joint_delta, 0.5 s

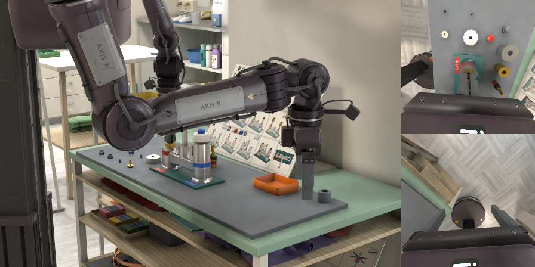R joints 12 -5 -26 87 7 -100 19, 477 -37 178, 0 0 -100, 0 -100 0, 110. L joints 5 100 -78 97 -17 3 41, 160 564 109, 0 0 -100, 77 63 0, 5. Torso joints 931. Base. Camera 335 -1282 608, -5 97 -25, 100 4 -2

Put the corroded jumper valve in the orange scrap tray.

R501499500498500500500500 L523529556516423517508495 B500500500
